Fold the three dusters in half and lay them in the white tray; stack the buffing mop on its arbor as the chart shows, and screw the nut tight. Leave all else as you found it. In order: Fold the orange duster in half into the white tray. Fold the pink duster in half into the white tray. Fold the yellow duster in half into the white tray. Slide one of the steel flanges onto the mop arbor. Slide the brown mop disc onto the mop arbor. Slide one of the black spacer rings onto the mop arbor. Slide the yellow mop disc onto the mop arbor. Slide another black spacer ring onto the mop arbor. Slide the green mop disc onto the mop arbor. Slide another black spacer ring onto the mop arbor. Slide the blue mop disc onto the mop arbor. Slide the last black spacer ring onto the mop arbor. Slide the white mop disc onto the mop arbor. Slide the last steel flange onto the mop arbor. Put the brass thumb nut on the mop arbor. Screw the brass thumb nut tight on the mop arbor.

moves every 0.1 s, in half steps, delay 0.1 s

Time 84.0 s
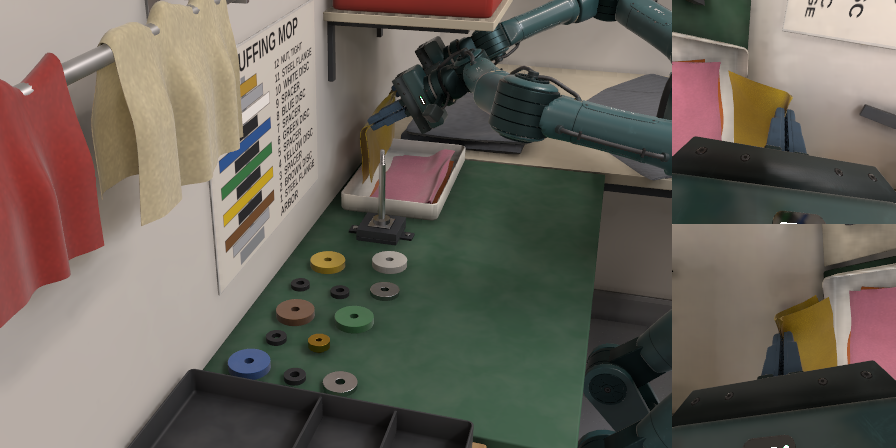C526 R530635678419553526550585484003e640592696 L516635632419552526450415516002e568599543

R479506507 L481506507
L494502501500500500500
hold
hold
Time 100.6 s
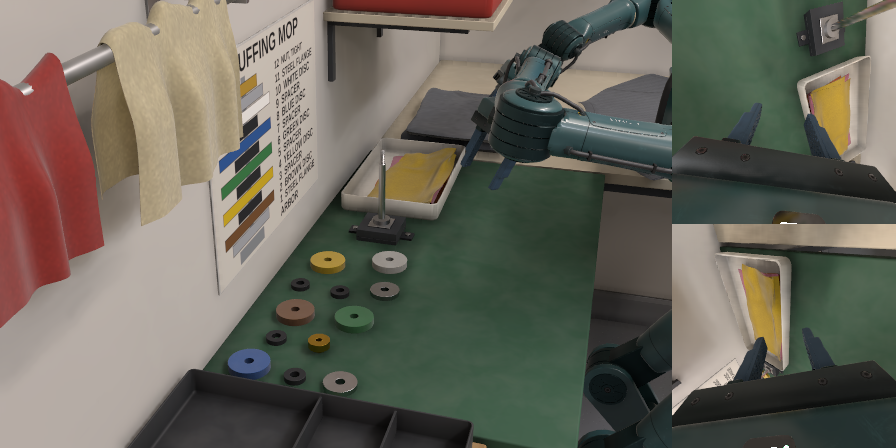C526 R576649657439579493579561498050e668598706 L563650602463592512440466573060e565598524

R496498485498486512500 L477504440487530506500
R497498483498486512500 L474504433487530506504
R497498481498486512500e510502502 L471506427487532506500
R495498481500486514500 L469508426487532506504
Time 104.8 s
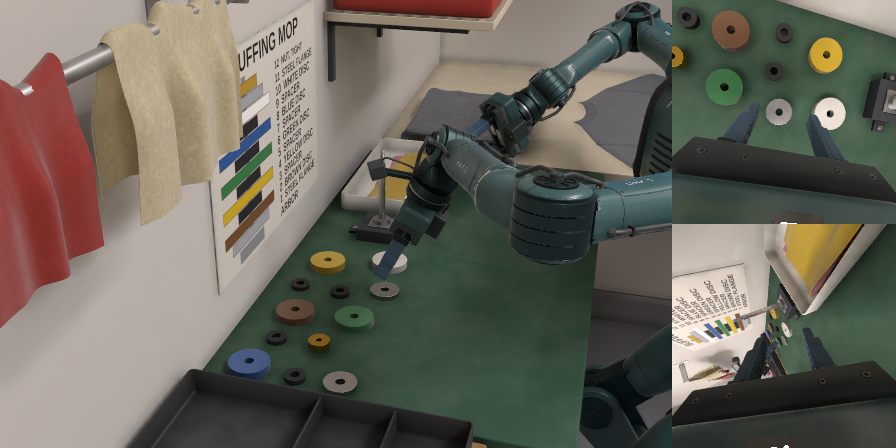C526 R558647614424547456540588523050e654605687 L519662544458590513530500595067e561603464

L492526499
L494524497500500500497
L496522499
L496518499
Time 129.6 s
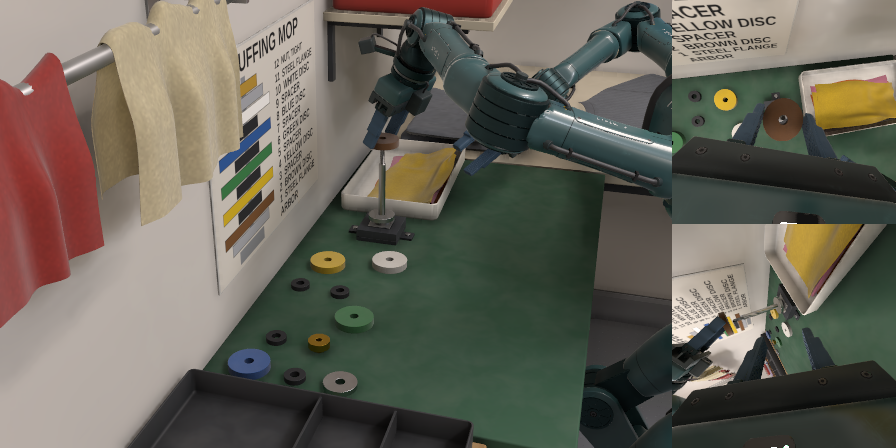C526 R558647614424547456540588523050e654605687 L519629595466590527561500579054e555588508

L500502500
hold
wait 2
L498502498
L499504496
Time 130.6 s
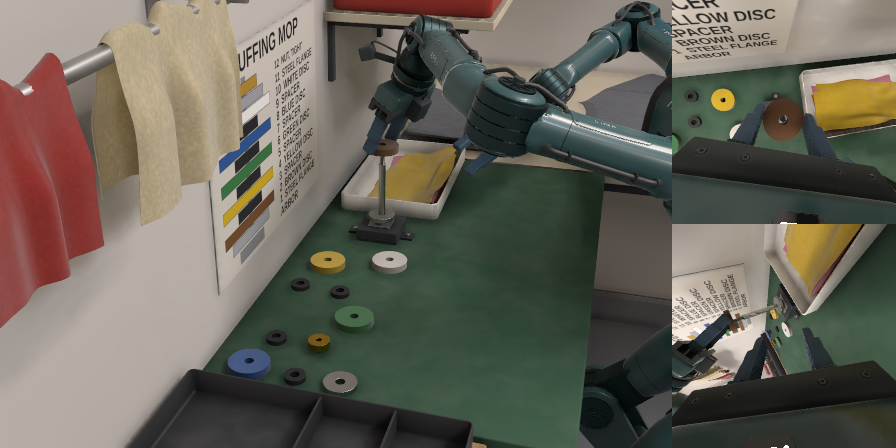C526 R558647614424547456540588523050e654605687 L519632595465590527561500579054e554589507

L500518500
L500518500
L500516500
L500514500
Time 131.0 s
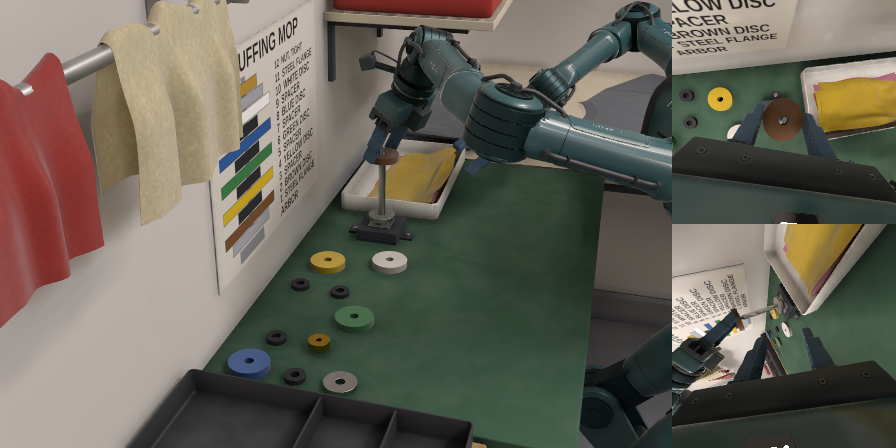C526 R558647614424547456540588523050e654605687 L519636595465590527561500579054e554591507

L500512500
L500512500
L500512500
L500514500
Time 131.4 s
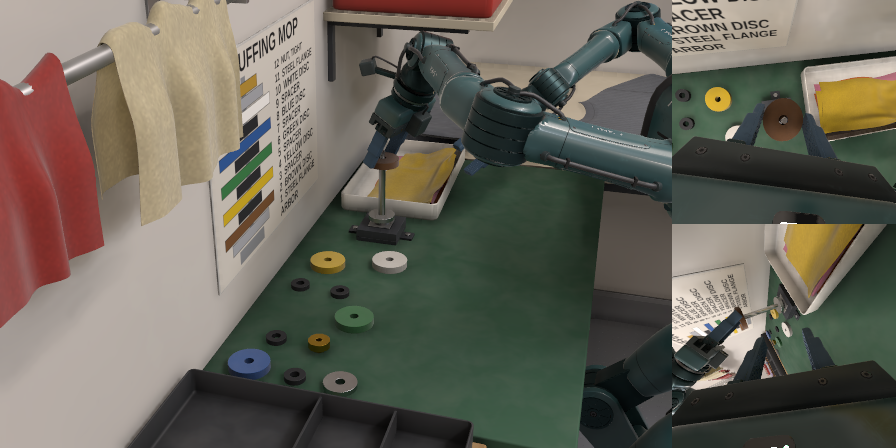C526 R558647614424547456540588523050e654605687 L519638595465590527561500579054e553592507

L500506500
L500502500
hold
hold
L500520500
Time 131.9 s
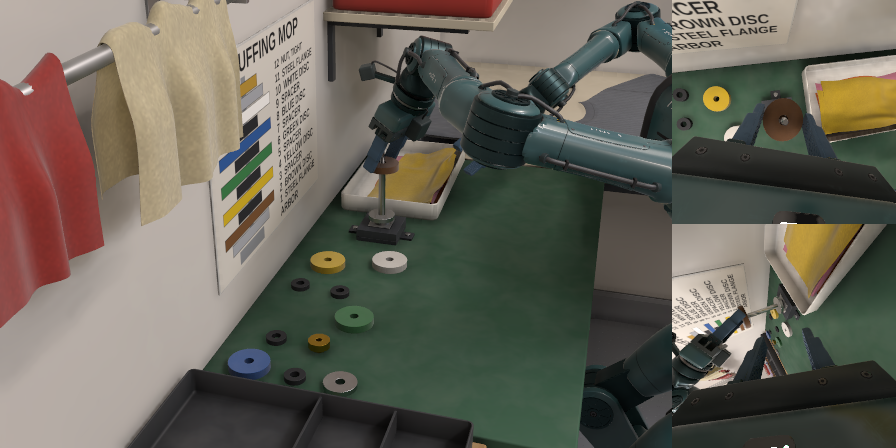C526 R558647614424547456540588523050e654605687 L519640595465590527561500579054e553593507

L500540500e498510498
L500546500
L500540500
L500540498
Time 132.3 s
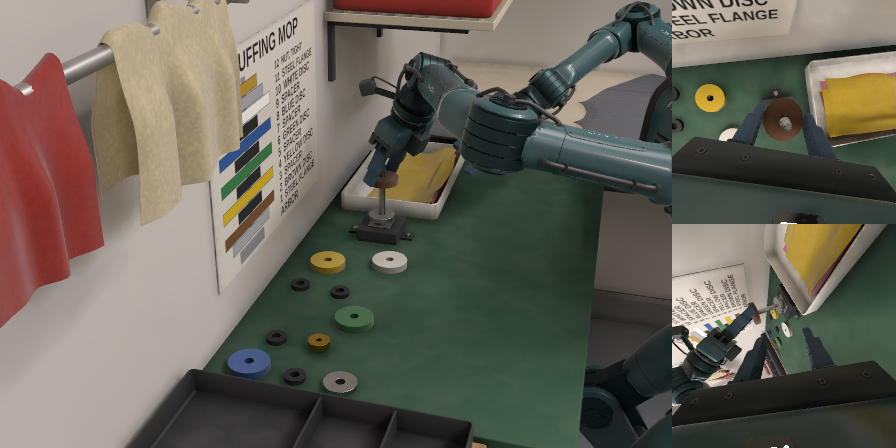C526 R558647614424547456540588523050e654605687 L519647595465590527561500579054e553595507

L500538498
L500534500
L500530500
L500526500
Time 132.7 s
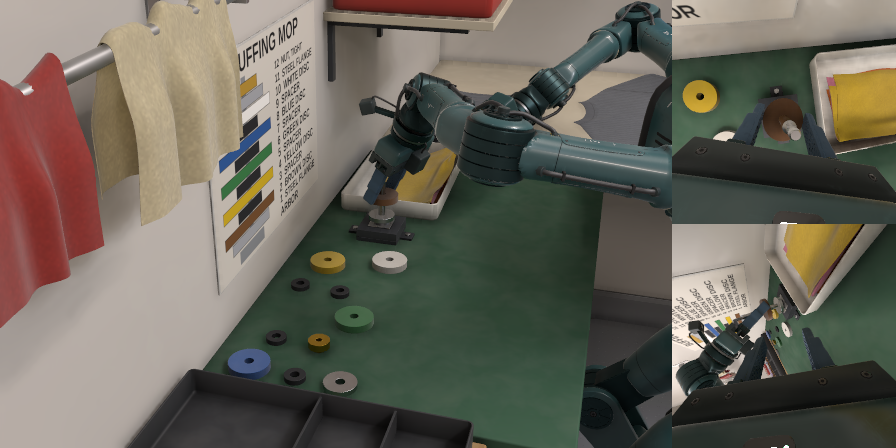C526 R558647614424547456540588523050e654605687 L519655595465590527561500579053e552599507

L500522500
L500516500
L500512500
L500510500
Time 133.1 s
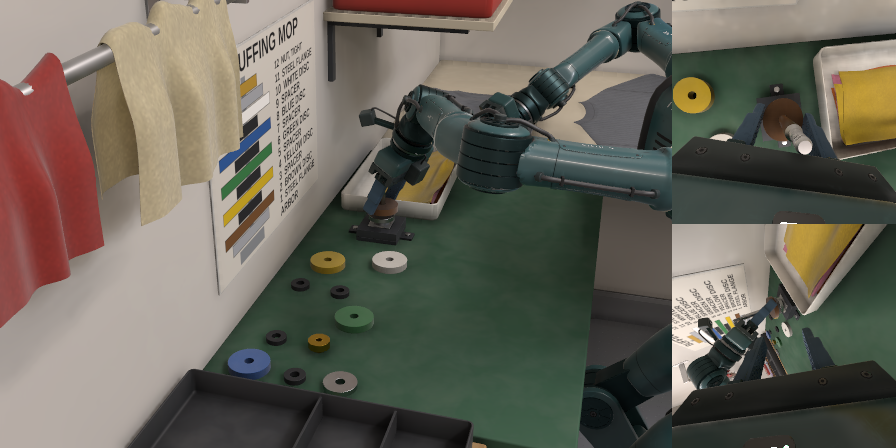C526 R558647614424547456540588523050e654605687 L519660595465590527561500579054e552602507

L500510500
L500506500
L500504500
hold
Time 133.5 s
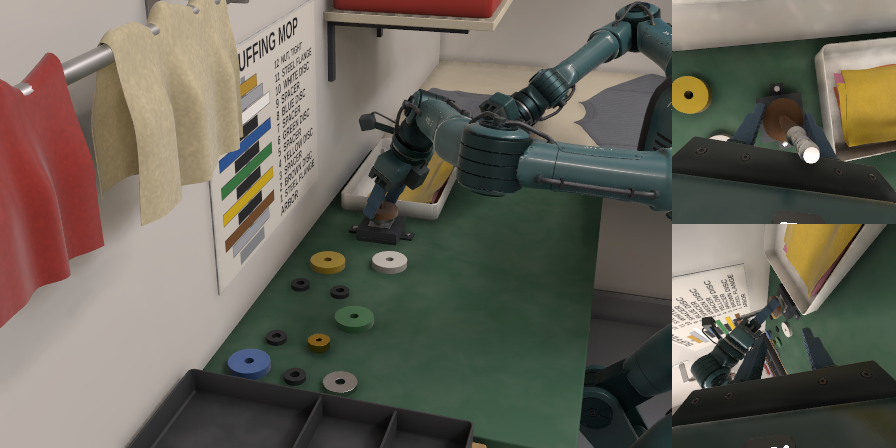C526 R558647614424547456540588523050e654605687 L519661595465590527561500579054e551603507

hold
hold
L500500500500500500521
hold
hold
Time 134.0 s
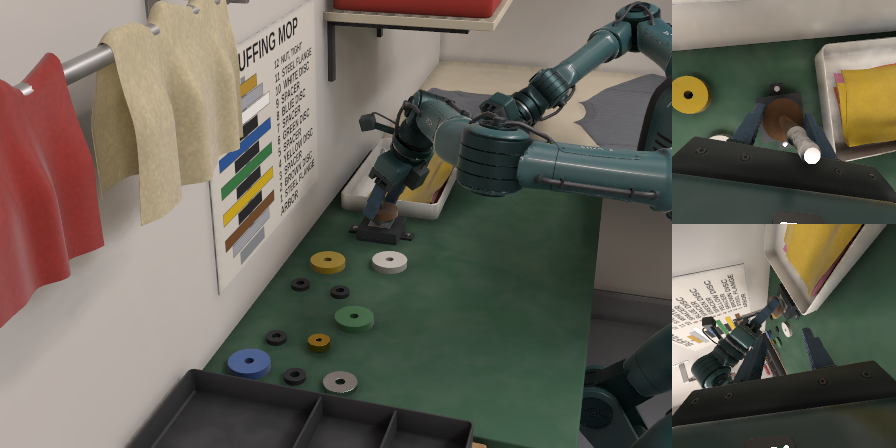C526 R558647614424547456540588523050e654605687 L519662595465590527561500579059e551603507

hold
hold
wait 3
L505488497
L511476492
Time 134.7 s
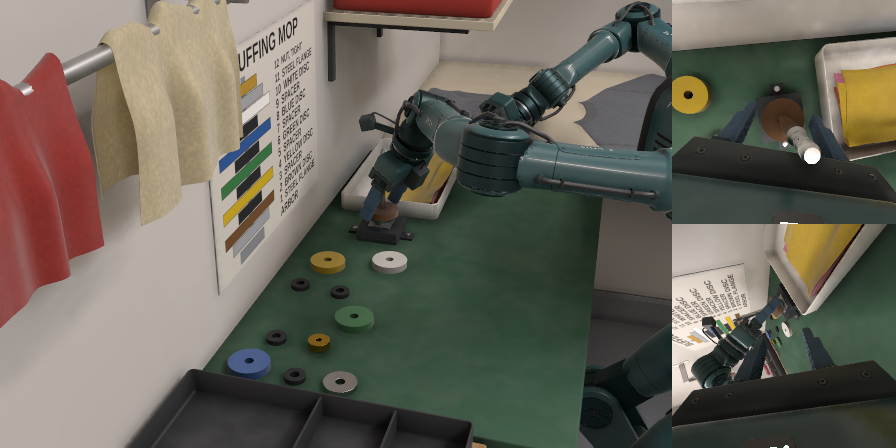C526 R558647614424547456540588523050e654605687 L519662595465590527561500579075e551603507

L525470482
L538470474
L541472470e503476466
L533480467500500500497e505476468
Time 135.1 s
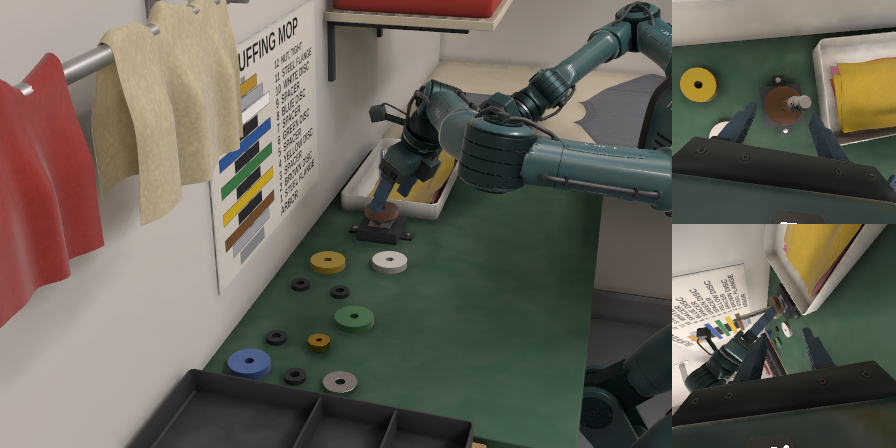C526 R558647614424547455540588523050e654605687 L524656592465590527561500579075e552599502

L512492461500496500496e504488464
L493502454500492500500
L478510444498490498497
L474514435498490498500
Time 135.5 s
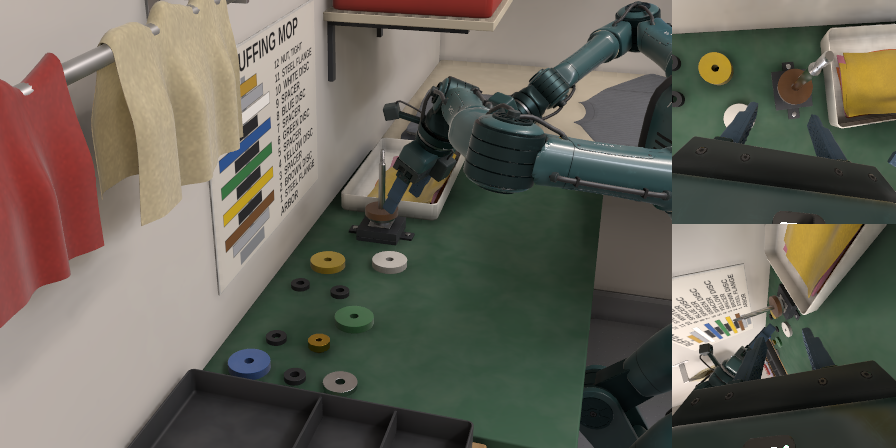C526 R558647614424547456540588523050e654605687 L527653583464589526559500581071e552596494

L472516435500490500497
L473516437500490500500
L472514443500488500497
L470512447500490500500
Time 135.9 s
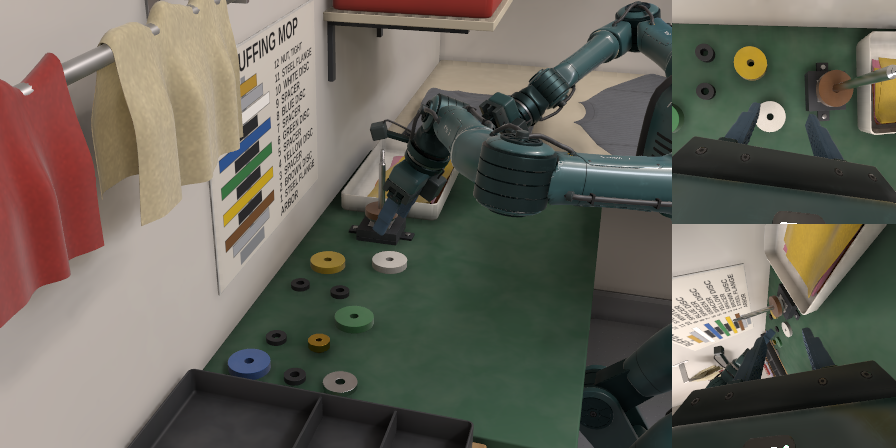C526 R558647614424547456540588523050e654605687 L521656569463590523552500585065e554599483

L464514448500490500497e509506469
L459514449500490500500e508504473
L459514451500490500497e508506477
L459516453500490500500
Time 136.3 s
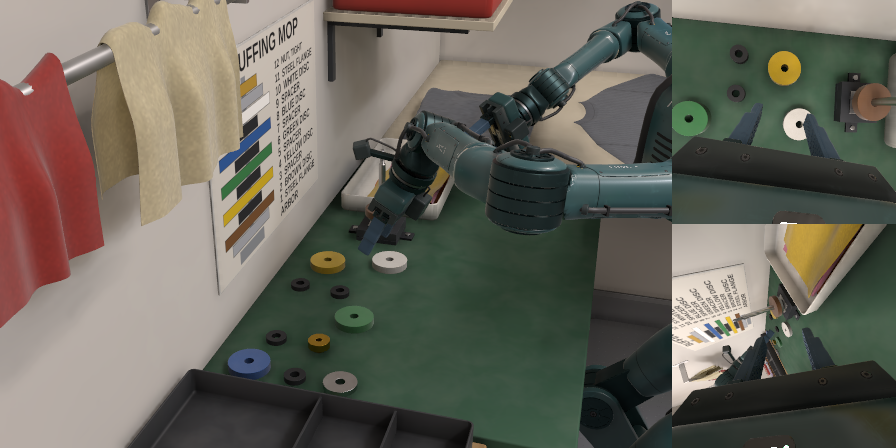C526 R558647614424547456540588523050e654605687 L514659558461590520545500589059e556601475

L458514455500490500497
L460512459500490500500
L465510466500490500497
L472510473500488500500
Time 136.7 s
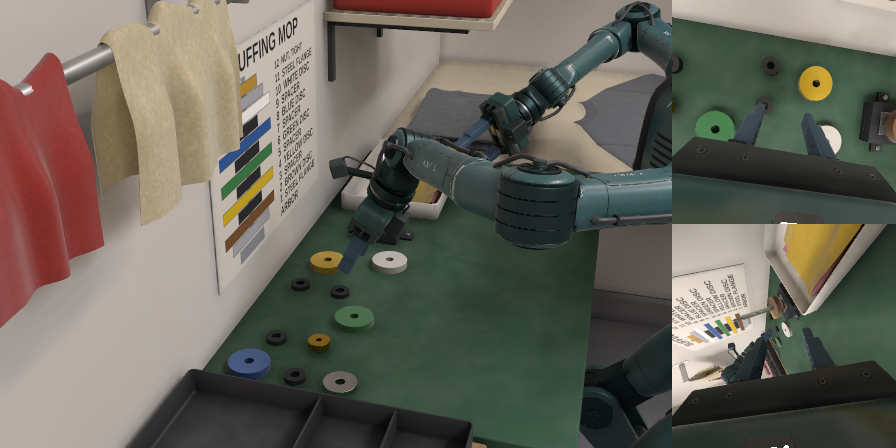C526 R558647614424547456540588523050e654605687 L505662548460590517539500592053e558603470

L479508481500488500497
L486504488498490502500
hold
L498500500500498500500
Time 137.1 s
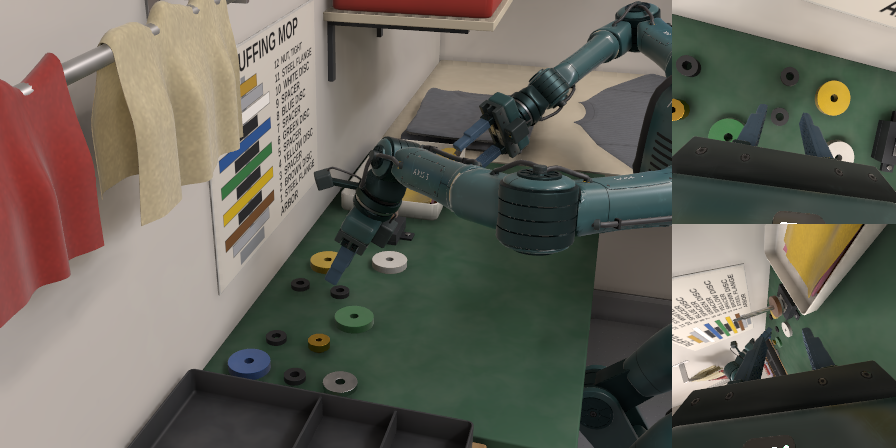C526 R558647614424547456540588523050e654605687 L500664543458590514531500595047e558604470

hold
L500500500
hold
hold
L500512500
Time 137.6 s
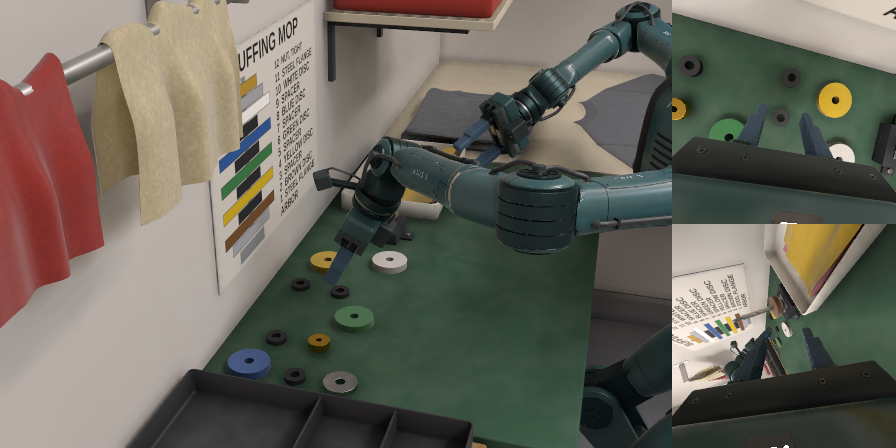C526 R558647614424547456540588523050e654605687 L499664543458590513530500595047e558604470

L500522498
L502526498
L502524500
L500520500
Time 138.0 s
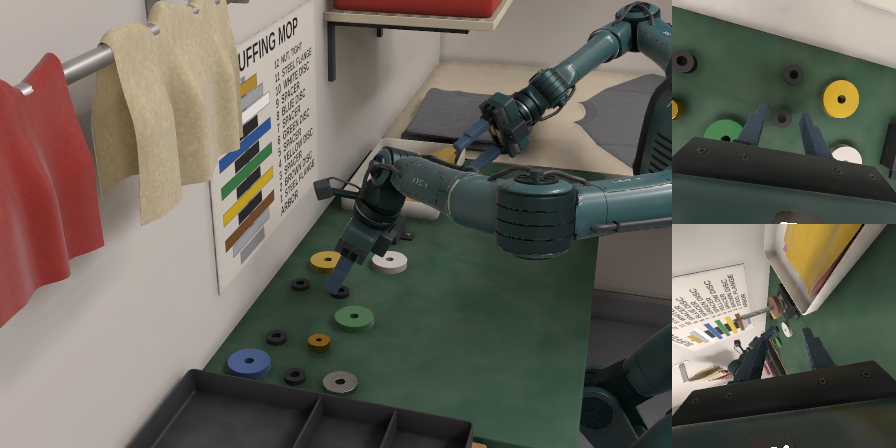C526 R558647614424547456540588523050e654605687 L500669543458590513530500595047e557605470

L500516500
L500512500
L500510500
hold
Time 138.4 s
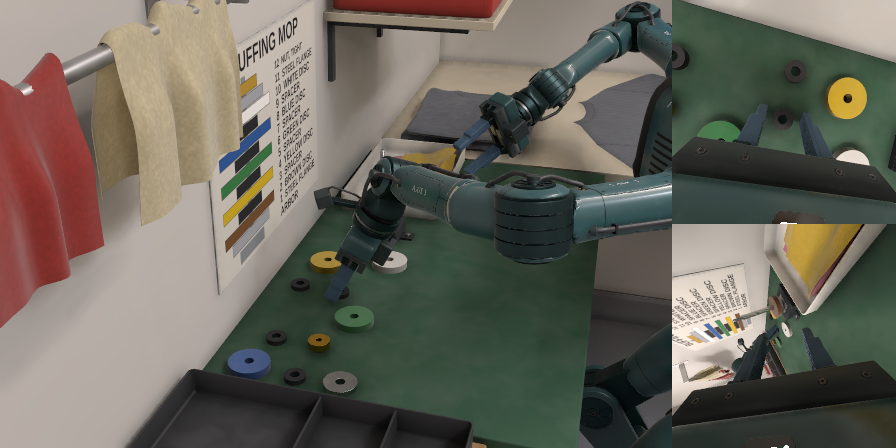C526 R558647614424547456540588523050e654605687 L500672543458590513530500595047e557607471

hold
L500500500500500500497
hold
hold
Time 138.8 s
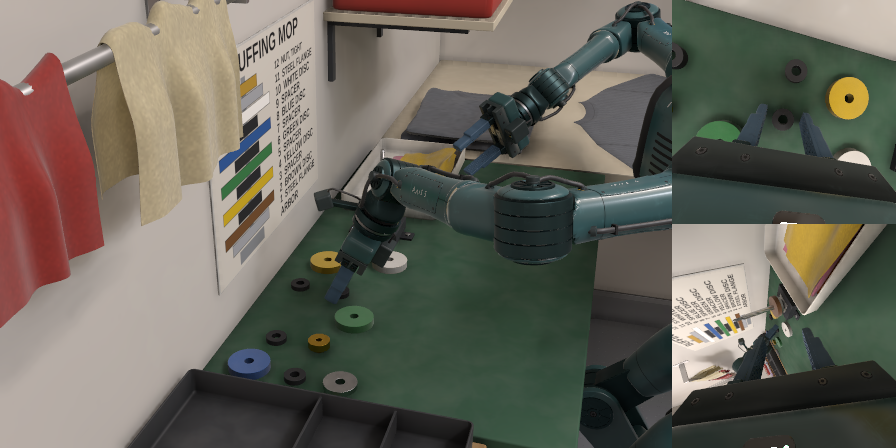C526 R558647614424547456540588523050e654605687 L500672543458590513530500595044e557607471

L500500500500500500497
hold
L500500500500500500497
hold
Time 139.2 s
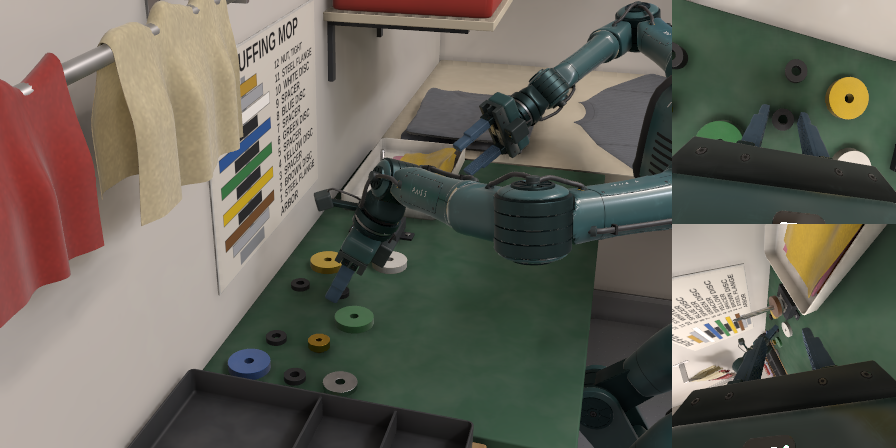C526 R558647614424547456540588523050e654605687 L500672543458590513530500595038e557607471

L500500500500500500497
hold
L500500500500500500497
hold
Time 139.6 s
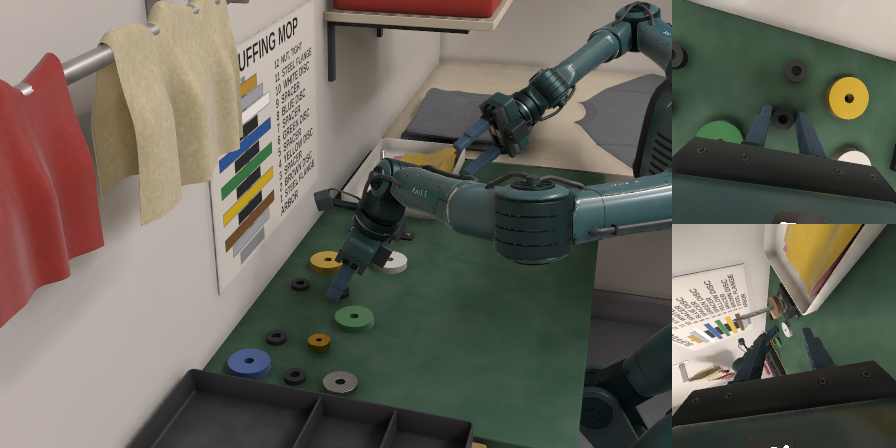C526 R558647614424547456540588523050e654605687 L500672543458590513530500595032e557607471

L500500500500500500497
hold
L500500500500500500497
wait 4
L500486500
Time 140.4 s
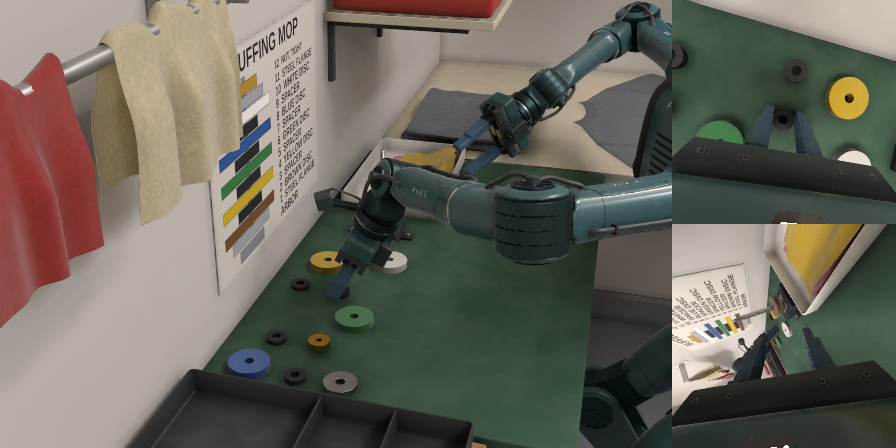C526 R558647614424547456540588523050e654605687 L500672543458590513530500595029e557607471

L500472500e502480498
L500464500
L502464502500502500500
L505458507500506500500
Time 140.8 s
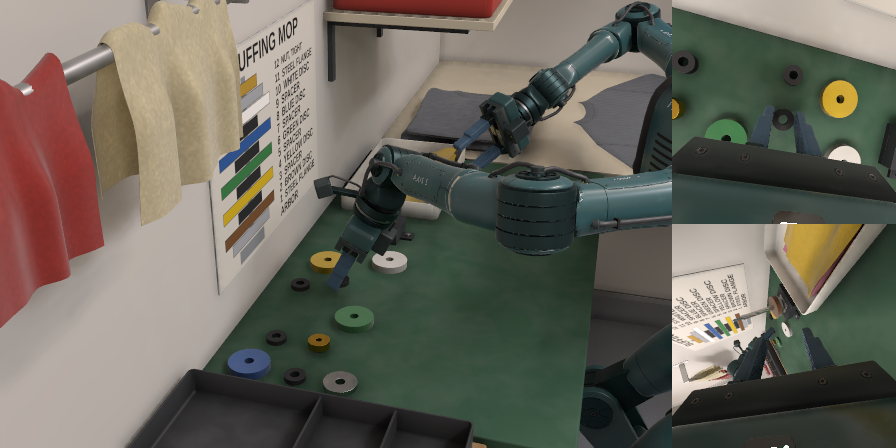C526 R558647614424547456540588523050e654606687 L500666543458590513530500595029e557604470

L506450513500512500500
L511444522500514500500
L516438531500514500500
L520436540500514500500
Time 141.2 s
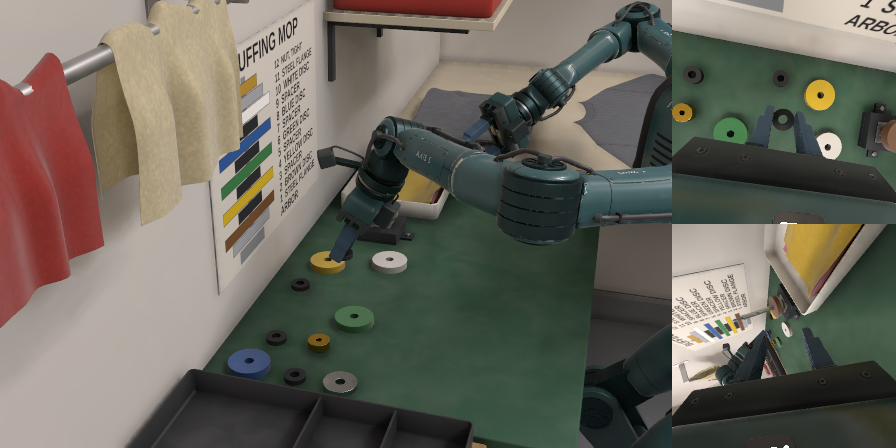C526 R558647614424547456540588523050e654606687 L502655547459590517538500592029e558601470

L522436544500514500500
L523438550500514500500
L522442552500512500500e495468534
L522452552500512500500e495472536
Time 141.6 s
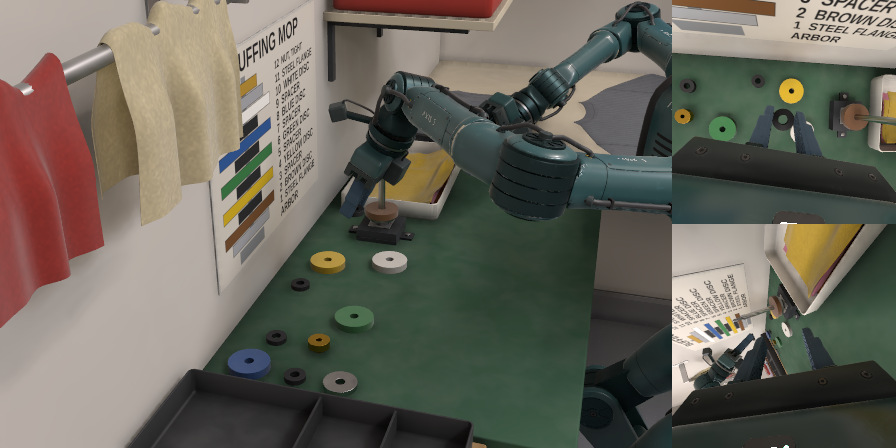C526 R558647614424547456540588523050e654606687 L507641557461590521548500588029e557595475

L522458554500514500500e494478538
L520466556500512500500e493482543
L521472560500510500500e495482546
L523478562500508500500
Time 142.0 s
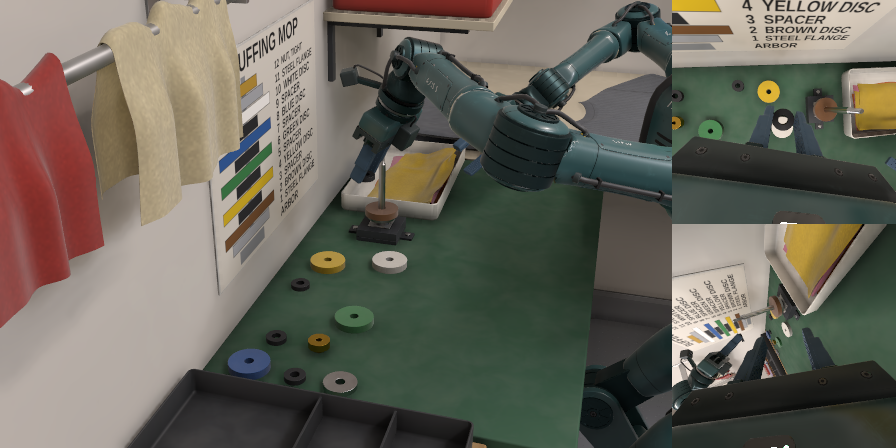C526 R558647614424547456540588523050e654605687 L511633569463590524555500583029e556590483

L522480566500508500500
L521484564500506500500
L519490562500506500500
L515496557
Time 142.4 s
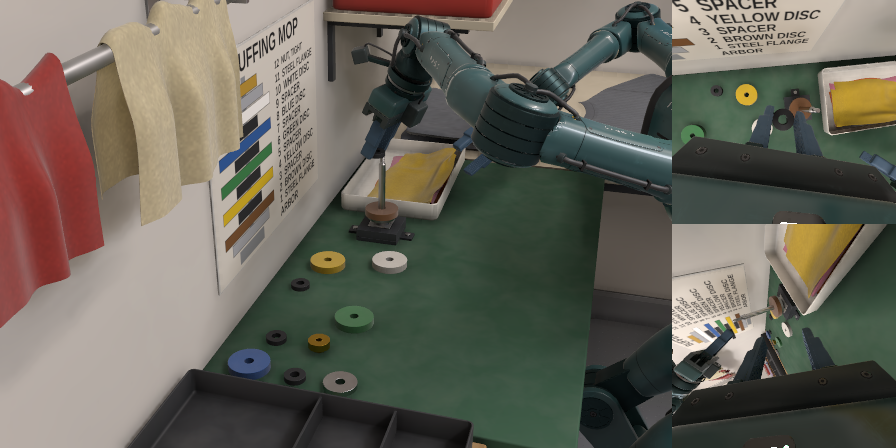C526 R558647614424547456540588523050e654605687 L516629583465590526560500580029e555587495

L512502552502502500500e501494547
L509504544
L507504535
L503508521
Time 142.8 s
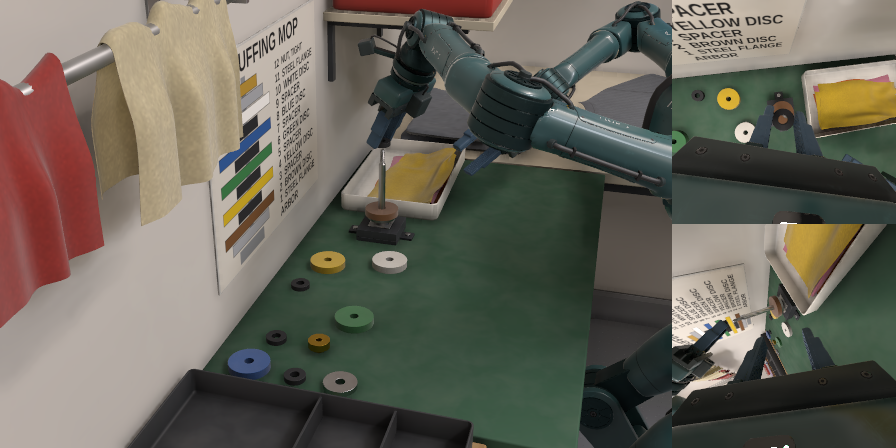C526 R558647614424547456540588523050e654605687 L519629594465590527561500579029e555586505

L501510508
L502508502
hold
L500500500
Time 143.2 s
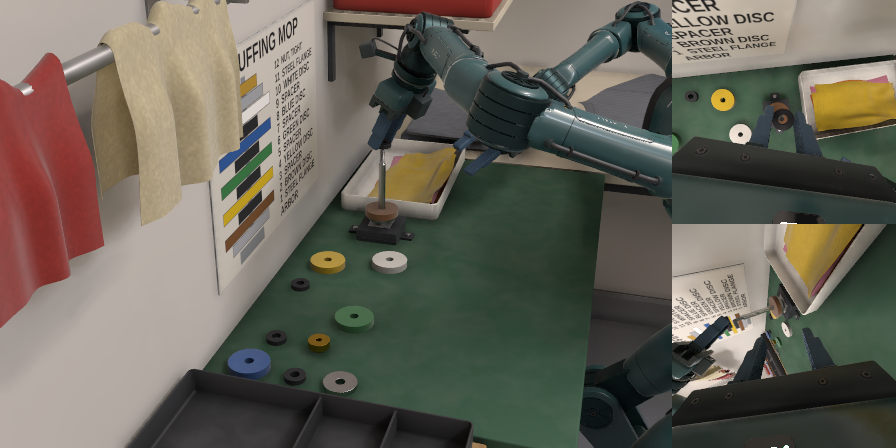C526 R558647614424547456540588523050e654605687 L519631596465590527561500579029e555587507

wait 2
L500502498
L500504498
L500510500
L500512500
L500516500
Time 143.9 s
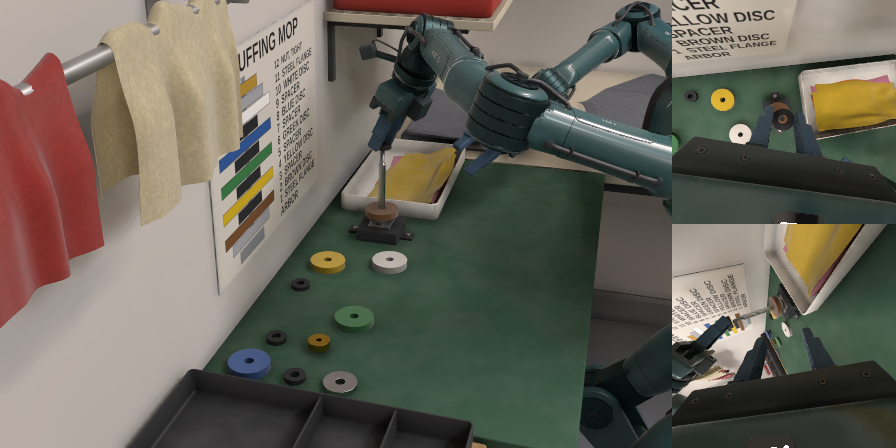C526 R558647614424547456540588523050e654605687 L519631595465590527561500579029e555588507

L500518500
L500520500
L500518500
L500514500
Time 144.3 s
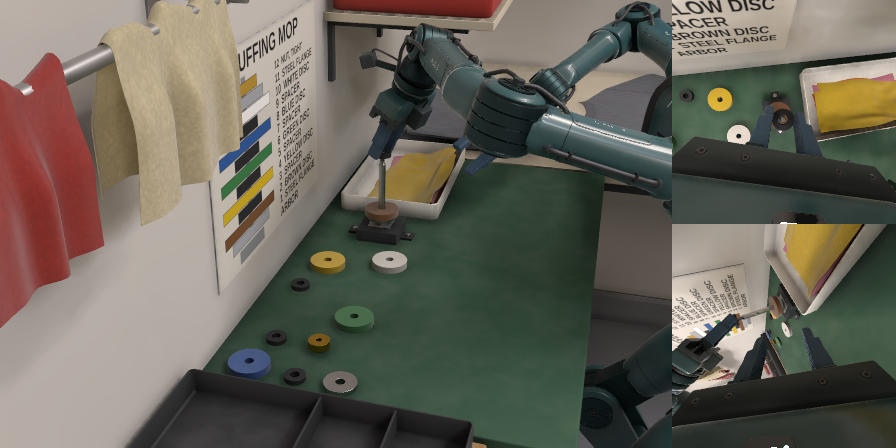C526 R558647614424547456540588523050e654605687 L519635595465590527561500579029e554590507

L500514500
L500512500
L500512500
L500510500
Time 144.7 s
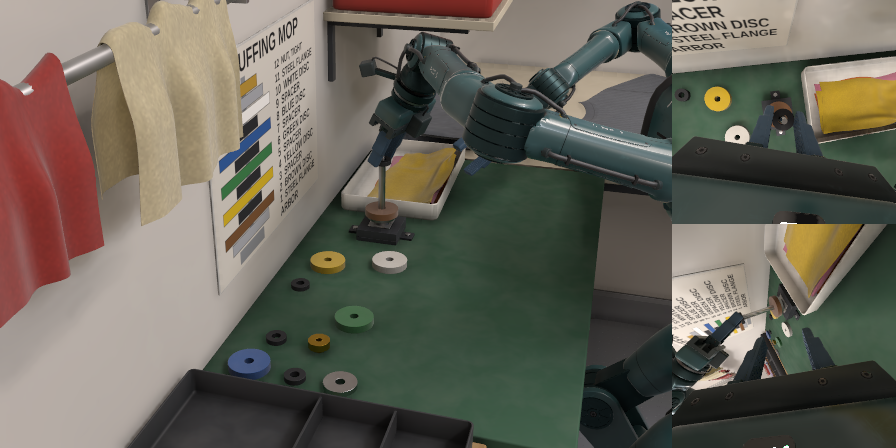C526 R558647614424547456540588523050e654605687 L519638595465590527561500579029e554591507

L500510500
hold
hold
hold
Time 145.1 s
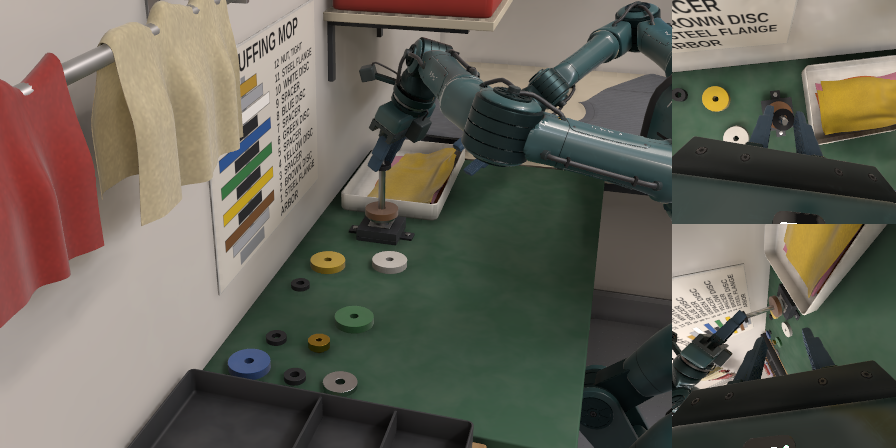C526 R558647614424547456540588523050e654605687 L519640595465590527561500579029e553592507

L500516500
L500534500e498508502
L500540500
L502536502
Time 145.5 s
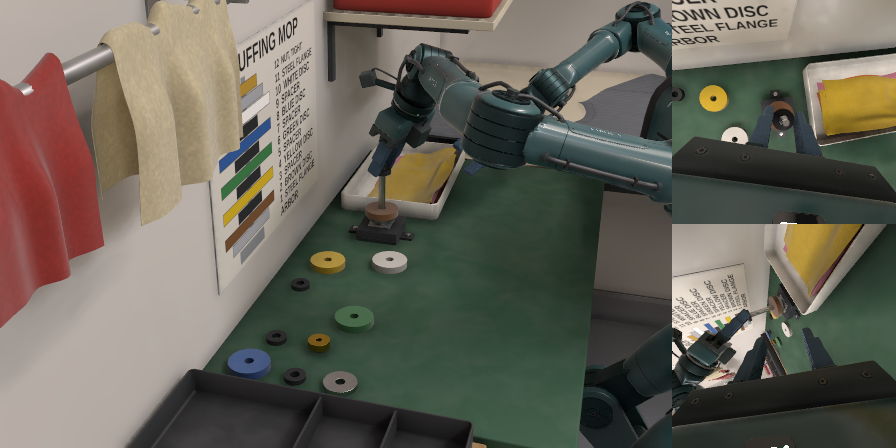C526 R558647614424547456540588523050e654605687 L519644595465590527561500579029e553593507

L502534500
L500532500
L500528500
L500524500
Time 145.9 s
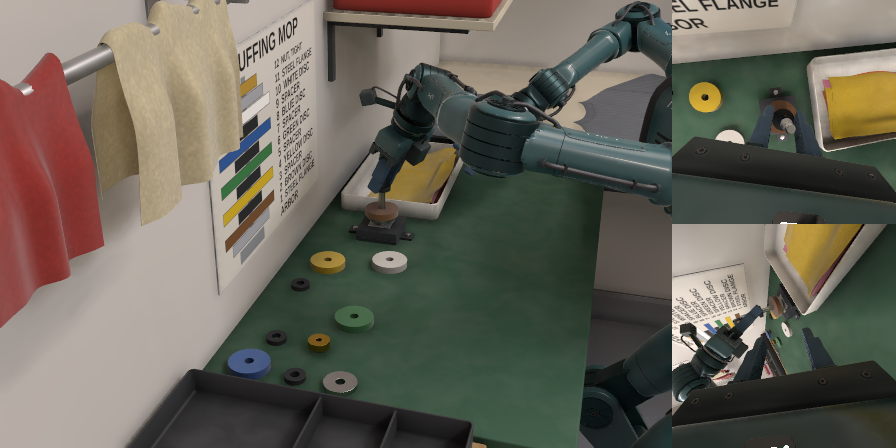C526 R558647614424547456540588523050e654605687 L519651595465590527561500579029e552596507

L500522500
L500520500
L500516500
L500512500
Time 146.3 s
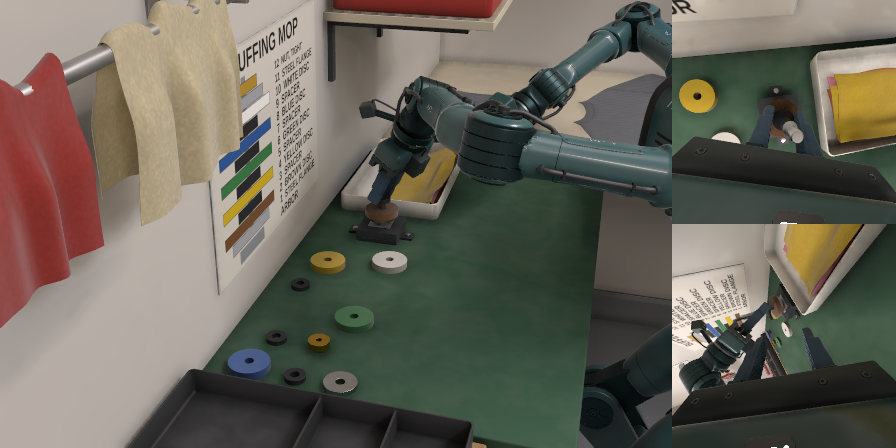C526 R558647614424547456540588523050e654605687 L519656595465590527561500579029e552599507

L500510500
L500508500
L500506500
hold
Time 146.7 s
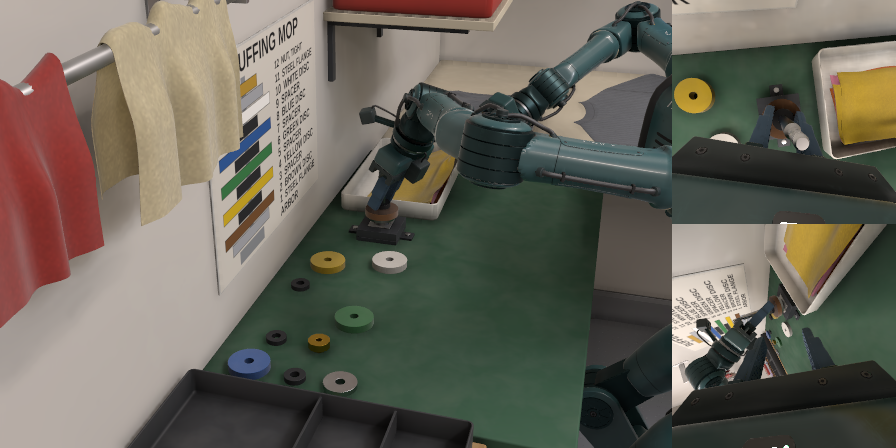C526 R558647614424547456540588523050e654605687 L519659595465590527561500579029e552600507

L500502500
hold
hold
hold
L500500500500500500517
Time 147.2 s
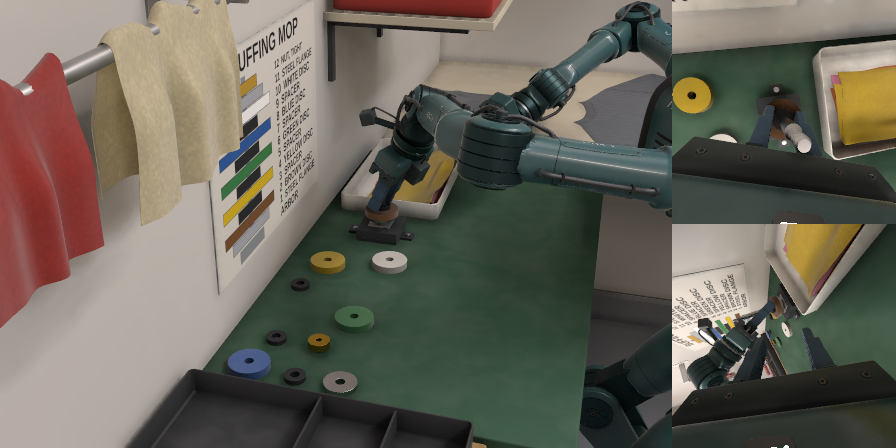C526 R558647614424547456540588523050e654605687 L519659595465590527561500579029e552600507

hold
L500498500
hold
hold
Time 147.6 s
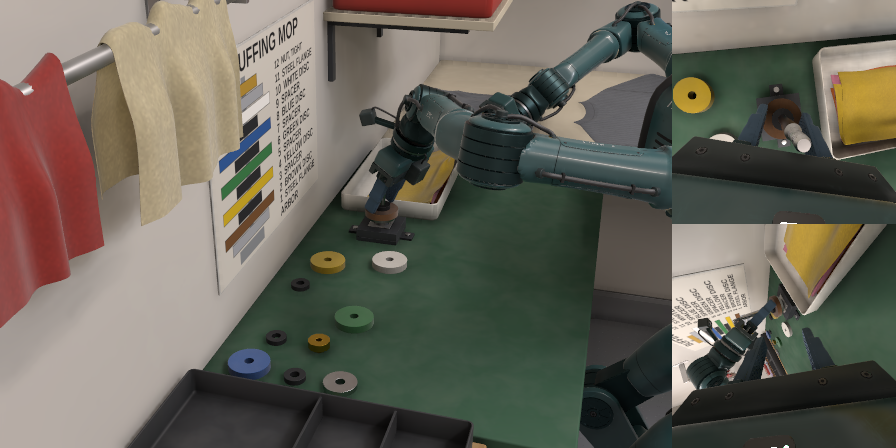C526 R558647614424547456540588523050e654605687 L519659595465590527561500579046e552600507

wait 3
L505490497
L511478492
L527470484
L538470474e504470472
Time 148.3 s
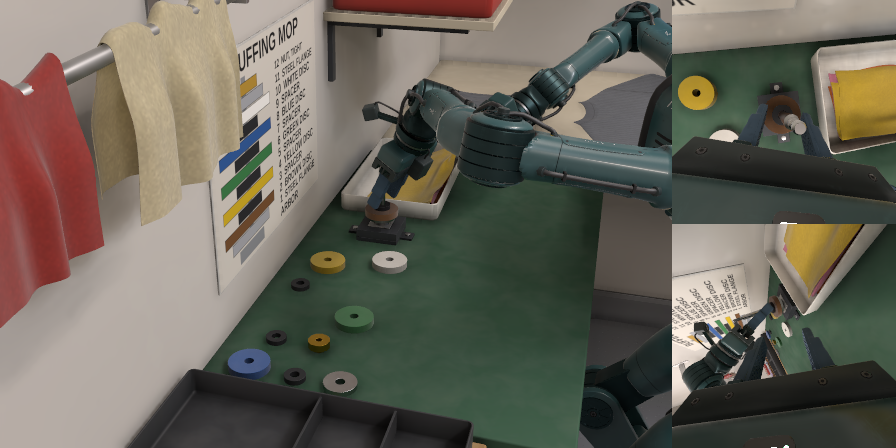C526 R558647614424547456540588523050e654605687 L521656594465590527561500579046e552599506

L541472470
L534480465498500500509
L513492457498498500500
L490502450500496498515
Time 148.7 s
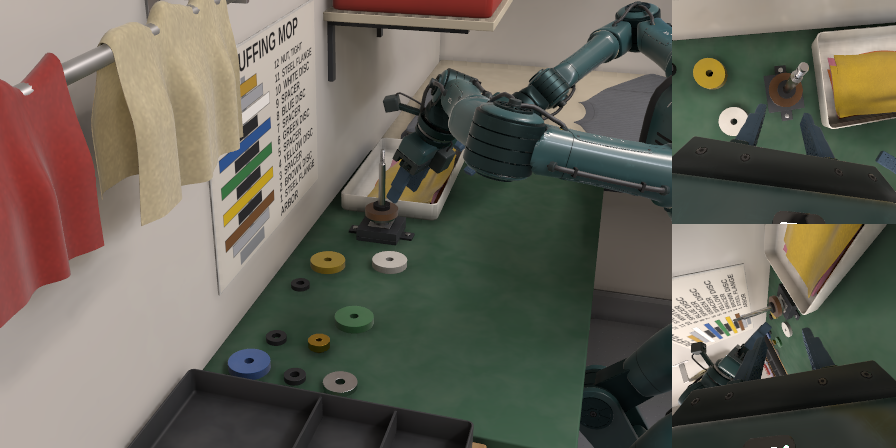C526 R558647614424547455540588523050e654605687 L528651587465590527561500579054e553594499

L477510440500496498500
L472514431500496500510
L472514435500494500500
L474514445498494500500
